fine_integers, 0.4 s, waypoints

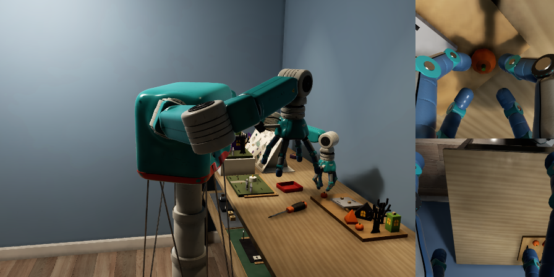R 381 -297 364, 0 1 -100, 30 96 1, 126, tips 0 -73 123, 72 0 123, 0 72 123, -72 0 123. L 503 392 67, -1 1 -100, -88 -47 0, 38, tips 0 26 123, 26 0 123, 0 -26 123, -26 0 123. Base. Camera 426 -1256 658, -26 94 -23, 96 27 0
38075,-29705,36437,-4705,-31052,-109,12610,0,-7258,12321,7239,0,12327,0,7239,12327,-7238,0,12328,50350,39153,6713,-26876,16215,214,3842,0,2604,12306,2589,0,12338,0,-2578,12329,-2612,0,12320,0,0,0

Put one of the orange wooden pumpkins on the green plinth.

38086,-29711,36428,-4707,-31052,-109,12610,0,-7253,12323,7235,0,12329,0,7235,12329,-7235,0,12329,50480,39087,3005,-26918,16138,80,3878,0,2650,12340,2622,0,12348,0,-2611,12338,-2646,0,12329,-3,0,-1
